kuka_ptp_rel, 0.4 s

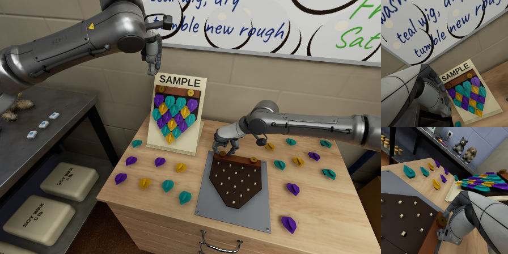R joints 68 49 -82 102 91 -40 -24, 614 -79 44, 0 -2 -100, 11 99 -2, 17, tips 15 27 134, 17 74 135, 7 46 75, -11 43 70. L joints 74 55 -48 119 61 -97 71, 654 162 362, 0 0 -100, -100 0 0, 5, tips 17 -35 122, 19 -66 124, 7 -47 80, -11 -44 71. Torso joints 730. Base. Camera 139 8 633, 72 7 -69, 9 -100 0

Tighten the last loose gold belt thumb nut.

R: PTP_REL {A1 1.02, A2 -11.40, A3 8.56, A4 -20.46, A5 19.64, A6 -32.06, A7 -52.34}
R: GRIP(17.1)
R: SET_middle({middle_x 0.0, middle_y 0.5, middle_z 1.3})
L: PTP_REL {A1 -0.05, A2 0.08, A3 0.05, A4 0.09, A5 0.02, A6 0.01, A7 0.01}
L: GRIP(4.7)
